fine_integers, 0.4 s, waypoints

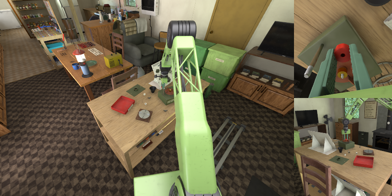R 954 -111 137, 0 0 -100, 100 -3 0, 24. Base. Head -8 43. Camera 22 183 892, 72 -10 -68, -14 -99 0
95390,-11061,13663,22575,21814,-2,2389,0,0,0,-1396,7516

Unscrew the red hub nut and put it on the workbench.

94426,-5139,12310,27955,14405,56,1504,7,-1,-1,-1417,7514
